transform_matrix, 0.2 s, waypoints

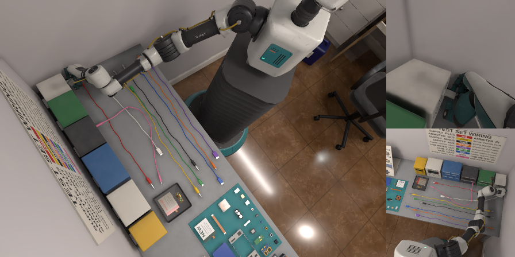R 402 -755 30, 32 -29 -90, -49 -86 10, 11, tips 17 29 107, 18 66 107, 7 44 73, -10 40 64, -21 39 58. Base. Camera 749 -211 1118, -34 5 -94, -38 90 18
matrix: 0.807 -0.494 0.324 0.402 -0.412 -0.864 -0.291 -0.755 0.424 0.101 -0.900 0.030; gripper: 0.011; thumb: 0.017 0.029 0.107; index: 0.018 0.066 0.107; middle: 0.007 0.044 0.073; ring: -0.010 0.040 0.064; little: -0.021 0.039 0.058
base: 0.000 0.000 0.000

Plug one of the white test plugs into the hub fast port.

matrix: 0.802 -0.501 0.324 0.397 -0.422 -0.860 -0.286 -0.758 0.422 0.093 -0.902 0.029; gripper: 0.006; thumb: 0.018 0.034 0.107; index: 0.017 0.067 0.108; ring: -0.010 0.040 0.066; little: -0.021 0.039 0.059
